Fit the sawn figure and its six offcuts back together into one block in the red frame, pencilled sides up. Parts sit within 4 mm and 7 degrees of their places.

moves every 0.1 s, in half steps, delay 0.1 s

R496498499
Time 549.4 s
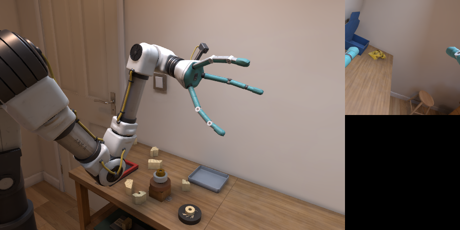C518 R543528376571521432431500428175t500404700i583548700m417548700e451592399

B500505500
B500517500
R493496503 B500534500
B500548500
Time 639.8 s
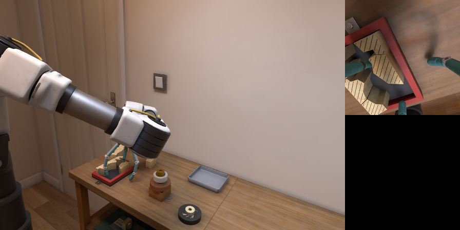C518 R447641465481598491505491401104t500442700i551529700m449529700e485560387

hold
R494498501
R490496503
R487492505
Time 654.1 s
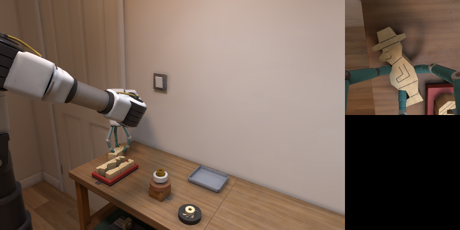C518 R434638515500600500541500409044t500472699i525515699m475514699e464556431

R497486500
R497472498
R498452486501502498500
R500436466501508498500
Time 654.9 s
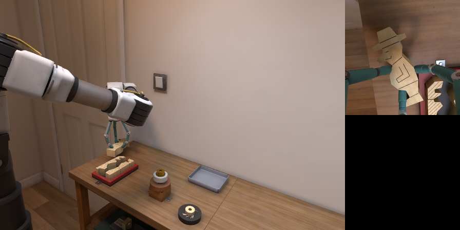C518 R434628507501600501535501406044t500472698i525515699m475514699e472553425

R510482326497542500500i475484491m525487491
R510498340497538500500
R507506380498528499500
R503510419498520499500
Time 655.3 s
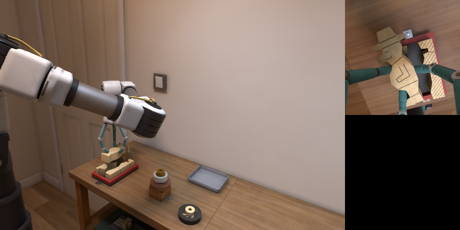C518 R437623482500600501515501401044t500472698i526515699m476515699e482555405

R498506457
R497504480
R497500493497502500500
R497498498
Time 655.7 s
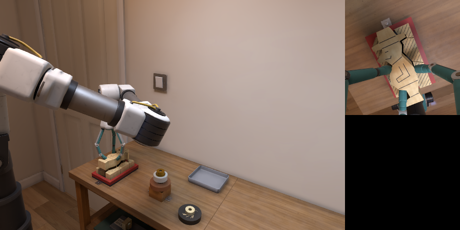C518 R437625471501600501506501400044t500472698i526515699m476515699e485556397

hold
hold
R497498500
R497502500
R497508500500502497500
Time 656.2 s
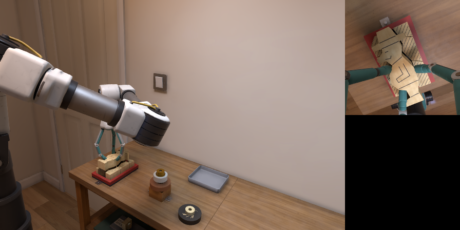C518 R437625471501600500506500400044t500472698i526515699m476515699e485556397

R497512500
R497514500
R497514500
R497514500
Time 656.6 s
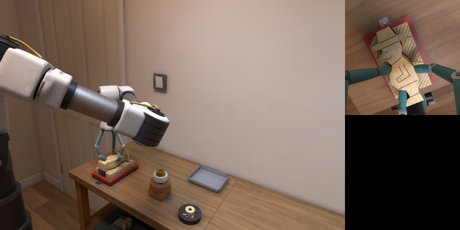C518 R437626471501600500505500400044t500472698i526515699m476515699e484557397

R497514500
R497514500
R497514500
R497514500
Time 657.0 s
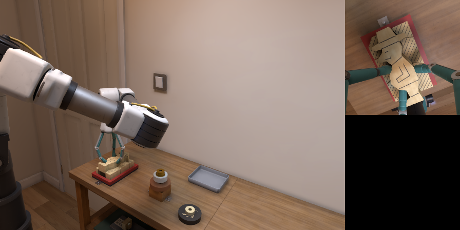C518 R437629471502600500505499400044t500472698i526515699m476515699e484558397

R497514500t500517496i475485491m523486492
R497514500
R496514499
R496514499
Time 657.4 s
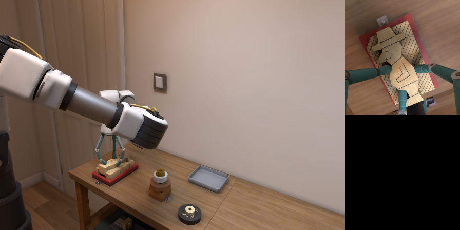C518 R437631471502600500505500400044t500472699i525515699m476514699e483559396

R497510500
hold
hold
R497498500
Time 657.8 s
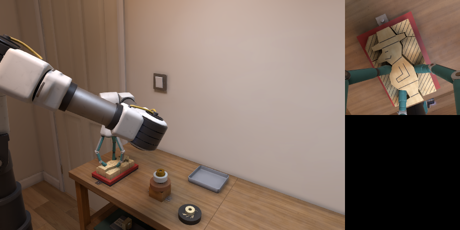C518 R437633471501600499505499400044t500472699i525515699m476514699e483559396

hold
hold
Ri474485490
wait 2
Rt500510498i486492496m513493496
Rt500501500i499499500m501499500
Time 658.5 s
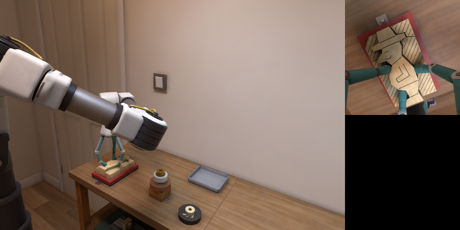C518 R437633471501600500505499400044t500472699i525515699m476514699e483559396

Rt500499500i501500500m499500500
Rt500499500i501501500m499501500
R498498499t500499500i501501500m498501500
Rt500498500i501501500m498501500
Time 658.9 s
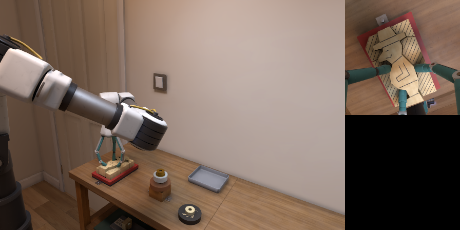C518 R437633471502600500505500400048t500470699i528516700m475515699e483559396

Rm497501500
Rm498501500
R497498500
hold
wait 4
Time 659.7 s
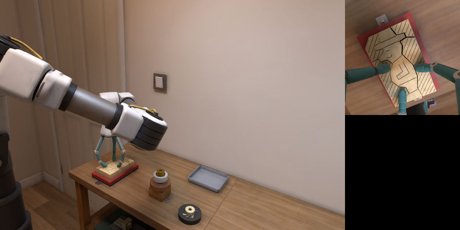C518 R437633471502600500505500400052t500468699i529517699m472516699e483559396

R497492500
R497484500
R497466500503500500500t500495500i504502500m496503500
R497446498507500497500t500489500i509505500m491506500
R496424495516500494500t500485500i513507500m487508500
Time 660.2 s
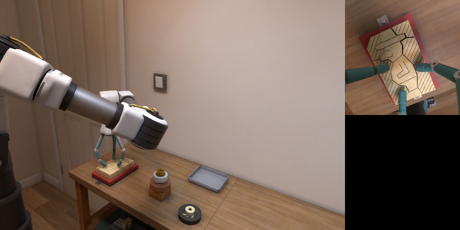C518 R437631472502600500505500400059t500464699i531518699m469518699e483559396

R494406491529500491500t500483500i515508500m485508500
R493396490542500486500i510506500
R494390488553500481500
R492394487559500478500
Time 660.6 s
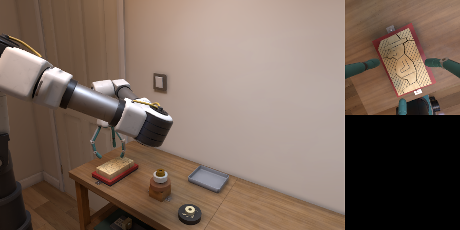C518 R437617472507599515506515401095t500445699i547527700m453527699e487554392

R492404487562500478500
R492422487561500479500
R493448490555500480500
R493470493545500485500
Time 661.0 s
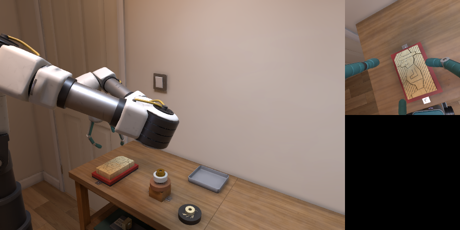C518 R438603472517587545509544411097t500445699i547527700m453527699e491550382

R493490495532498489500
R494500498
hold
R496502499504500498500
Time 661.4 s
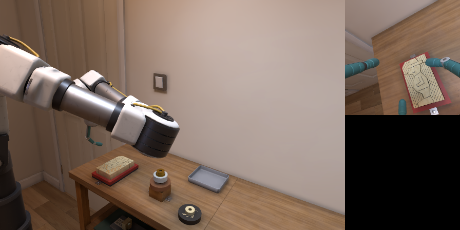C518 R438600472522577560512558420097t500445699i547527700m453527699e491551373

hold
hold
hold
hold
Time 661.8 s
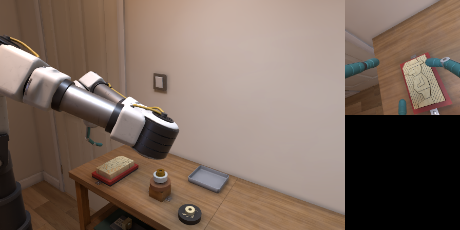C518 R437600472522577560512559420097t500445699i547527700m453527699e490552373

hold
hold
hold
hold
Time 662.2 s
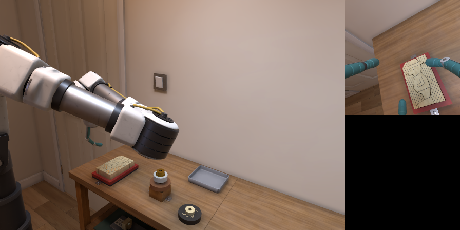C518 R437600472522577560512559420097t500445699i547527700m453527699e490552373

hold
hold
hold
hold
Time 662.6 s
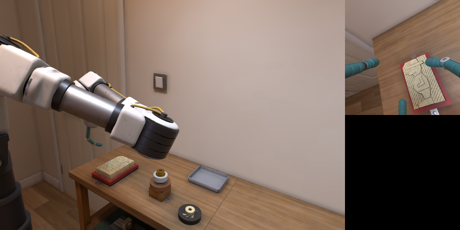C518 R437601472522577560512559420097t500445699i547527700m453527699e490552373

done
